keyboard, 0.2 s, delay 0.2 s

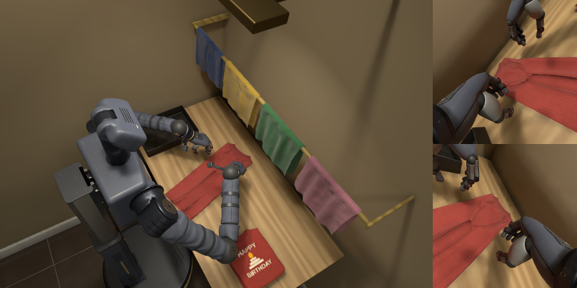R 135 1342 792, -1 100 -1, 39 1 92, 34, tips 15 23 124, 21 71 125, 4 72 125, -13 72 122, -28 74 109. L -17 1344 929, 0 100 0, -99 0 -12, 33, tips 15 -23 124, 21 -71 126, 4 -71 125, -13 -72 122, -28 -74 109. Base. Camera 2248, 3 81 59, 100 -4 0

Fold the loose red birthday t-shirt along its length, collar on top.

R> d13 f5 w21 q1 x1 L> d22 f4 w18 q3
